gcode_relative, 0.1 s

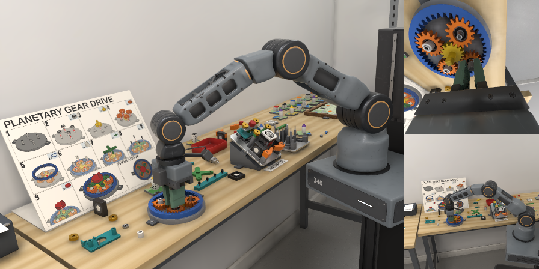R 633 -70 49, 0 0 -100, -24 97 0, 13. Base. Camera 951 747 482, -43 -86 -29, -88 46 -7

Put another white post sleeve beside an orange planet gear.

G91 G1 X0.0 Y0.0 Z-2.1 A-0.2 B0.1 C0.0 S5.9
